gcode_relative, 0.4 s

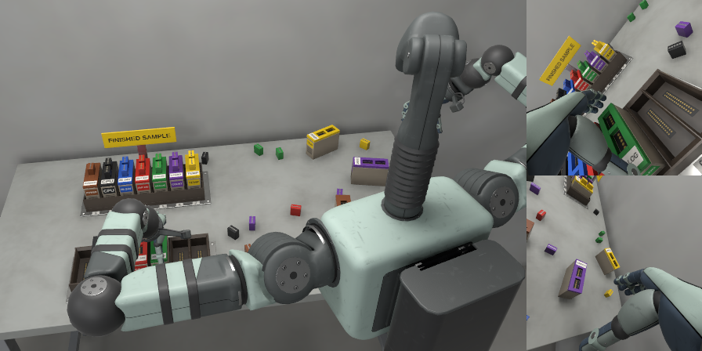R 453 -380 1072, 0 0 -100, 87 49 0, 81, tips 13 -10 103, 18 89 104, 3 90 105, -11 90 102. L 438 350 938, 0 -3 -100, -96 28 0, 81, tips 13 27 93, 18 -107 92, 3 -104 95, -11 -104 94. Base. Camera -448 472 1873, 70 -31 -64, -40 -92 0

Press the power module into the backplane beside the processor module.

T1 G91 G1 X-0.2 Y0.4 Z0.2
T2 G91 G1 X2.0 Y-68.2 Z25.9 A-0.1 B-0.1 C-1.0 S80.6
T2 M100 (thumb) 1.3 0.0 -0.3
T2 M100 (index) 0.0 1.4 1.0
